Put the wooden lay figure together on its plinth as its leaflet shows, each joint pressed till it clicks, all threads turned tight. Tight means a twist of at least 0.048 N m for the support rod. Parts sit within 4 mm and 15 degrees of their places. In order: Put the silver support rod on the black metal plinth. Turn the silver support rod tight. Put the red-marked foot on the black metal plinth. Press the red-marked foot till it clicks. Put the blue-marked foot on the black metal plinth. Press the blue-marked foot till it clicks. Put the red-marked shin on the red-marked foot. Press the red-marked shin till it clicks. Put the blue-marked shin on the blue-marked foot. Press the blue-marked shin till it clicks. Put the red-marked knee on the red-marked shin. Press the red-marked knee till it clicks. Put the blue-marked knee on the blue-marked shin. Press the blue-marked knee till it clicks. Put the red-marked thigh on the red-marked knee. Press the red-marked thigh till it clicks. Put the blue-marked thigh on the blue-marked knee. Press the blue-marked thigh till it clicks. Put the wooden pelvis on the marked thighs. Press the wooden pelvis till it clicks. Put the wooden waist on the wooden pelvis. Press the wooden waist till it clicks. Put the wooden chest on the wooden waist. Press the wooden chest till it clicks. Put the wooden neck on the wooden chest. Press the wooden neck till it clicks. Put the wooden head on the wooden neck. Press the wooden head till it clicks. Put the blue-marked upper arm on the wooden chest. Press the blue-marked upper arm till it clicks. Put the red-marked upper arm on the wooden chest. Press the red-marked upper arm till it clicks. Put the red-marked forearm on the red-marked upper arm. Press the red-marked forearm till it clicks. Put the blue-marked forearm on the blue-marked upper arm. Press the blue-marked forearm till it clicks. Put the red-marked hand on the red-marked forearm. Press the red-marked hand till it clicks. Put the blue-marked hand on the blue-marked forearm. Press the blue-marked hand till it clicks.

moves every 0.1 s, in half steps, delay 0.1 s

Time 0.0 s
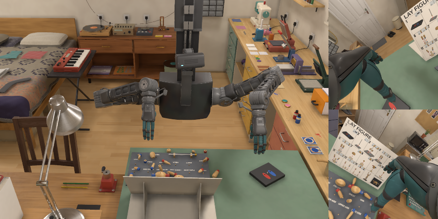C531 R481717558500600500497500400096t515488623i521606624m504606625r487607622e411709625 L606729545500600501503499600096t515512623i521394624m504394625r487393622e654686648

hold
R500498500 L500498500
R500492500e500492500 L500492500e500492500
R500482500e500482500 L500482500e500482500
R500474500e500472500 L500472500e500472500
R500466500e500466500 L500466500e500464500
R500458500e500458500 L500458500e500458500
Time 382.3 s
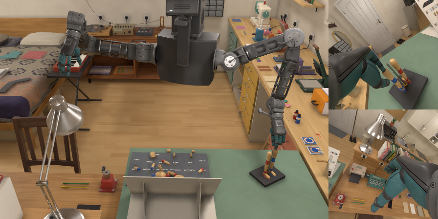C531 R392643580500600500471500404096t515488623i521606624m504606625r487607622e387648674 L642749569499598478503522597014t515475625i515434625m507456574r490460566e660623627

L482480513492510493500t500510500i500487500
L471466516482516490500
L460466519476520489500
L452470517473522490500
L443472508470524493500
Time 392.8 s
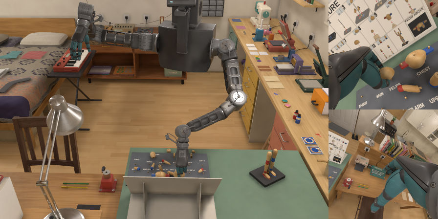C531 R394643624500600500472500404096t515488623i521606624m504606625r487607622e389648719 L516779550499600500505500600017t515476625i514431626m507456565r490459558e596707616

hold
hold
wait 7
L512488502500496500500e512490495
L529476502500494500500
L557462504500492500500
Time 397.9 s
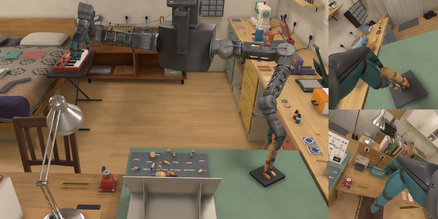C531 R394643624500600500472500404096t515488623i521606624m504606625r487607622e389648719 L636743560501600500452500588017t515476624i514431626m507455564r489458557e665656654

L502512501
L500512500
L500510500
L500506500497500501500
L500502500
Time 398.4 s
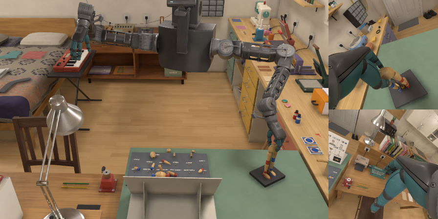C531 R394643624500600500472500404096t515488623i521606624m504606625r487607622e389648719 L636746560501600500452500588017t515476624i514431626m507455564r489458557e665657654

hold
hold
Lt500495499i501505499
Lt501500500i500501500
Lt500502500i500498500
Lt500504500i500496500
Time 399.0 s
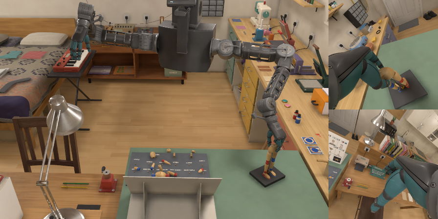C531 R394643624500600500472500404096t515488623i521606624m504606625r487607622e389648719 L636746560501600499452501588019t515477625i514430626m507455564r489458557e665657654

Lt500507500i500493500m500501502r500501502
Lt500505500m500501505r500501505
Lt500503500i500497500m500500506r500501505
Lm499500506r501501506
L500494500i500501500m499500505
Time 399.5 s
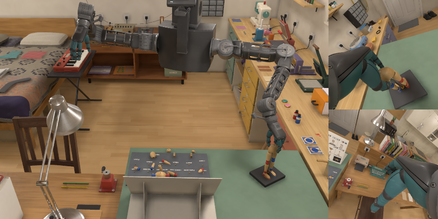C531 R394643624500600500472500404096t515488623i521606624m504606625r487607622e389648719 L636746560501600499452501588028t515483624i514423626m507456570r490459563e665657654

L500482500500498500500t500499500r500500503
L499468502500492500500m500500502
L496460503499486502500r500500501
L494462506500478504500m500500501
L492470507497470505500
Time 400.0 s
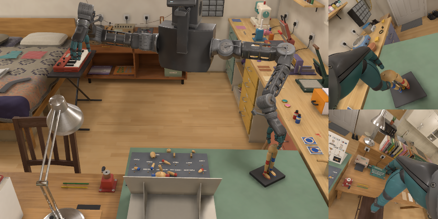C531 R394643624500600500472500404096t515488623i521606624m504606625r487607622e389648719 L636738561499600499444501583027t515482624i515424626m506456574r490460566e666655655

L486478509497464505500
L483484511497464505500
L484488512497464505500
L484494512495466504500
L485498510495470504500
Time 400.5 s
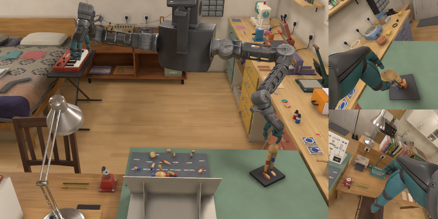C531 R394643624500600500472500404096t515488623i521606624m504606625r487607622e389648719 L632734563496600495421500562026t515482624i515424626m506456574r490460566e665658653

L490502506496478503500
L494504503499488502500
L497502501500494500500
hold
L500500500
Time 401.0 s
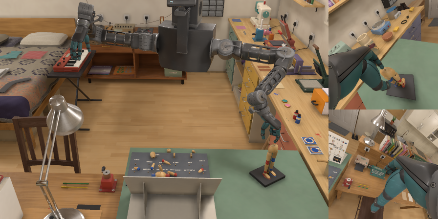C531 R394643624500600500472500404096t515488623i521606624m504606625r487607622e389648719 L630735564495600493415500553026t515482624i515424626m506456574r490460566e664660651

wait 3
L497504501
L496508500
L496510500
L500510500
hold
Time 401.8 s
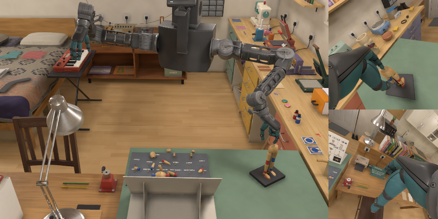C531 R394643624500600500472500404096t515488623i521606624m504606625r487607622e389648719 L630736564495600493415500553026t515482624i515424626m506456574r490460566e664661650

hold
hold
L500504500
L500506500
L499506502
hold
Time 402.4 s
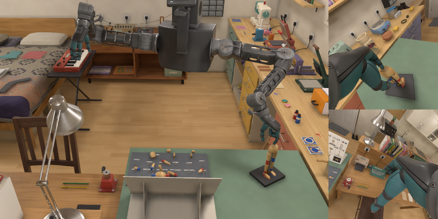C531 R394643624500600500472500404096t515488623i521606624m504606625r487607622e389648719 L630737564496600492415500553026t515482624i515424626m506456574r490460566e664661650

hold
Li501501499
hold
L500506500
L498510499
L497510501i500501500
hold
Li500501501
hold
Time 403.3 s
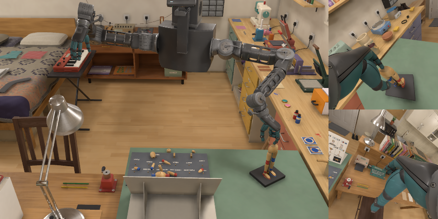C531 R394643624500600500472500404096t515488623i521606624m504606625r487607622e389648719 L630737564496600492415501552026t515482624i515425625m506456574r490460566e664661650

hold
L498514504
L498516504
Li501500501
L497516505
Li501499501
L497516505504502502500
Li500498501
hold
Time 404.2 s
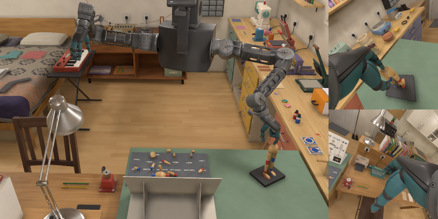C531 R394643624500600500472500404096t515488623i521606624m504606625r487607622e389648719 L631737564497600491415502553025t515482624i515426625m506456574r490460566e664661650

L495518504i500497501
L495520504i500497500
L497522505
L497522505
Li500497501
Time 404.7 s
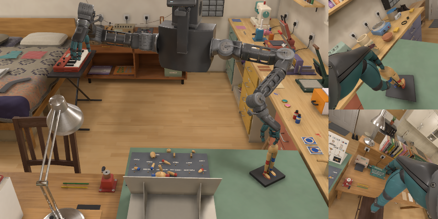C531 R394643624500600500472500404096t515488623i521606624m504606625r487607622e389648719 L631738564497600491415503553026t515482624i515426625m506456574r490460566e664661650

hold
Li500497501
hold
L497512505
L495504504
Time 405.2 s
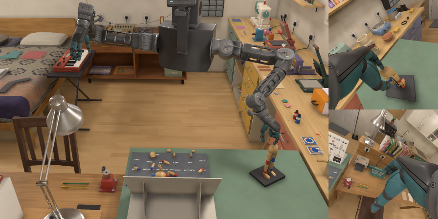C531 R394643624500600500472500404096t515488623i521606624m504606625r487607622e389648719 L630738564497600491415502553026t515482624i515425625m506456574r490460566e664661650

L487492507504506502500
L476482510504512502500
L458484514502522501500i500501500
L441496520502530501500i500502500
L427512526502538501500
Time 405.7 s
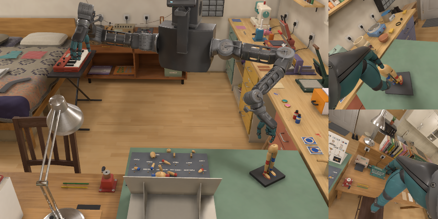C531 R394642624500600500472500404096t515488623i521606624m504606625r487607622e389648719 L622735567496600494423501564027t515482624i515423626m506456574r490460566e664660651

L423518529503540499500i500502499
L421522528501542498500
L419524527501542498500
L421526528500542500500
L421526528500540500500
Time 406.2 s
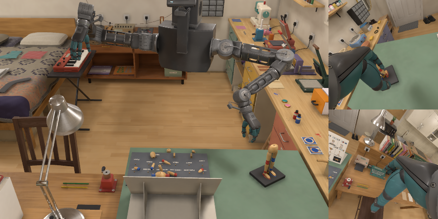C531 R394642624500600500472500404096t515488623i521606624m504606625r487607622e389648719 L602741575495600497451500587026t515482624i515425625m506456574r490460566e663663649

L423526529501540498500
L421528528501540498500
L421528528501542498500e488526480
L423528529502542501500
L424526527500540500500
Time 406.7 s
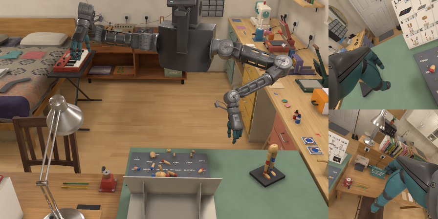C531 R394642624500600500472500404096t515488623i521606624m504606625r487607622e389648719 L583747582495600499485500599026t515482624i515425625m506456574r490460566e660670645

L423530529501540498500
L421532528501542498500
L424530527501542498500
L423530529500540500500
L423530529500540500500
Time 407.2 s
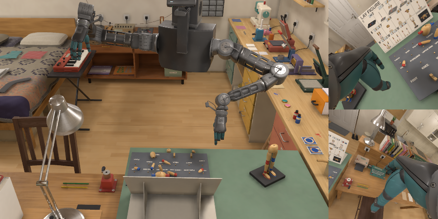C531 R394643624500600500472500404096t515488623i521606624m504606625r487607622e389648719 L563755589497600501521500598026t515482624i515425625m506456574r490460566e655681639

L423532529500540500500
L424532527498542499500e467536473
L423532529498542499500
L424532527499540497500
L423532529501540498500
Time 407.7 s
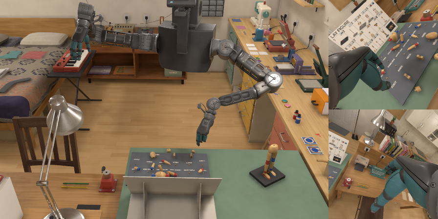C531 R394643624500600500472500404096t515488623i521606624m504606625r487607622e389649718 L544763597498600501554500584026t515482624i515425625m506456574r490460566e646691633

L424532527500542500500
L426534528500542500500
L426534528500540500500
L424534527500540500500e444524470
L424536527498540499500e440518468
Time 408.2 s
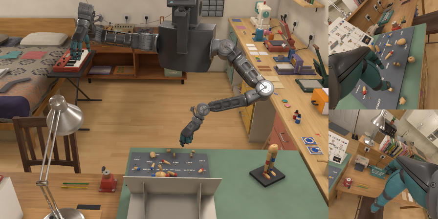C531 R394643624500600500472500404096t515488623i521606624m504606625r487607622e389649718 L525771604499600502580500559026t515482624i515425625m506456574r490460566e633699626

L427538526498542499500e437518468
L428540527500542500500e436518472
L435540524500538500500e437514473
L440538522500534500500
L457532516500526500500
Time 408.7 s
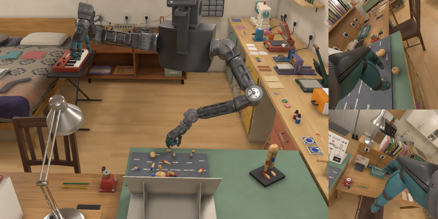C531 R394643624500600500472500404096t515488623i521606624m504606625r487607622e389648719 L508781611500600501596500529026t515482624i515425625m506456574r490460566e617703619

L475522509500518500500
L491512504
hold
L500500500499500502500
hold
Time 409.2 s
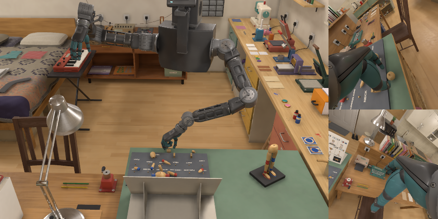C531 R394643624500600500472500404096t515488623i521606624m504606625r487607622e389648719 L504784612500600500598500521026t515482624i515425625m506456574r490460566e613704618

L500500500500500500500
L499502502
L499506502
L500512504
L498512504
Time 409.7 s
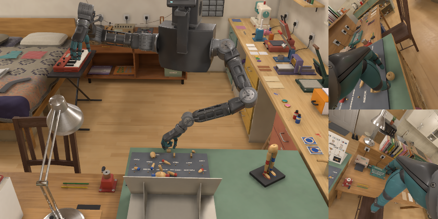C531 R394643624500600500472500404096t515488623i521606624m504606625r487607622e389648719 L504785612500600500598500521026t515482624i515425625m506456574r490460566e613704618

L497512505
L498512504501500503500
L500512504
L501512503
L498512504
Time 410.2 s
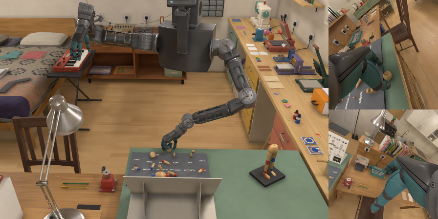C531 R394643624500600500472500404096t515488623i521606624m504606625r487607622e389648719 L504788613499600501598501521026t515482624i515425625m506456574r490460566e612706619

L498512504
L498512504
L499510502
L499510502
L500508500
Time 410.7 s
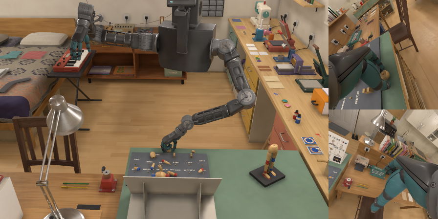C531 R394643624500600500472500404096t515488623i521606624m504606625r487607622e389648719 L503791614499600501598501521026t515482624i515425625m506456574r490460566e611707620

L500500500
hold
Lt501499500
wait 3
Lt500497500i500501500
Lt500495500i500504500
hold
Lt500495500i500504500
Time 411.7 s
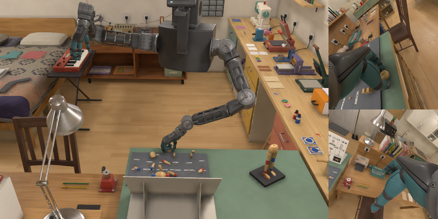C531 R394643624500600500472500404096t515488623i521606624m504606625r487607622e389648719 L503791614499600501598501521022t515479625i515427625m506456574r490460566e611707620

Lt500495500i500504500
hold
Lt500495500i500503500
Lt500495500i500504500
Lt500495500
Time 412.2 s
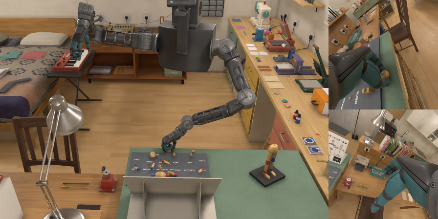C531 R394643624500600500472500404096t515488623i521606624m504606625r487607622e389648719 L503791614499600501598501521014t515473625i516432625m506456574r490460566e611707620

Lt500495499i500504500
Lt500497499i500502500
Lt500493498i500506499m500500497r500500498
Li500507498r500500497
L500498500t500492498i500508498m500500497
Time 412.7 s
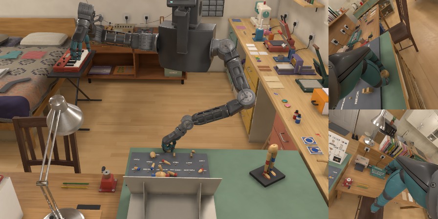C531 R394643624500600500472500404096t515488623i521606624m504606625r487607622e389648719 L503791614499600501598501521011t515471624i515433626m506456573r490460565e611707620

L501492498m500500497r500500497
L501478498m500500497r500500497
L500466500m500500497
L499462502m500500497r500500497
L500466500
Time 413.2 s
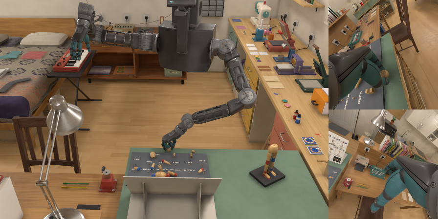C531 R394643624500600500472500404096t515488623i521606624m504606625r487607622e389648719 L504786614499600501598501521011t515471624i515434625m506456568r490460561e613705619

L501476498i501507498m500500497r500499498
hold
hold
Lm500499499r500499499
hold
